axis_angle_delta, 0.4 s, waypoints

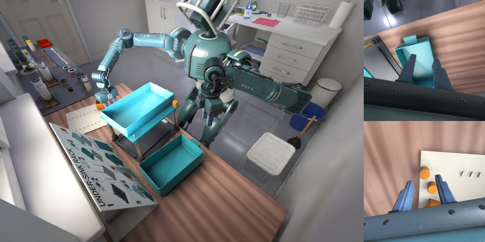R 559 -233 75, 0 0 -100, 99 17 0, 42. L 359 330 278, -1 0 -100, 42 91 0, 33. Base. Camera 734 624 742, -45 -54 -71, -77 64 0

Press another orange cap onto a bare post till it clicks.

right position: 0.0 0.1 -4.8
base: 0.0 0.0 0.0
